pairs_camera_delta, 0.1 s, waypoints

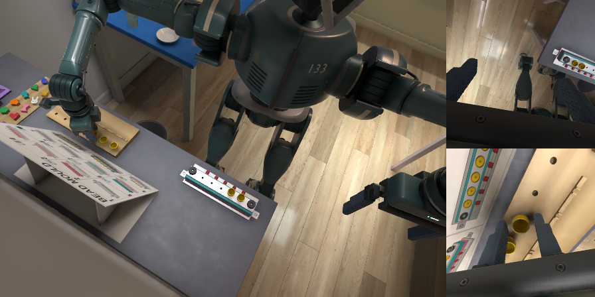R -416 -50 812, -13 48 87, -19 -87 46, 35. L 281 128 449, -12 49 86, -93 -36 7, 110. Base. Camera 773, 13 -49 -86

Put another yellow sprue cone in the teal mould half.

R: position x=+0 y=+0 z=-1 rotation rx=+0.0 ry=-0.1 rz=+0.0 | L: position x=+0 y=+0 z=+0 rotation rx=+0.1 ry=-0.3 rz=+0.1 | base forward=+0 left=+0 turn_left=+0.0
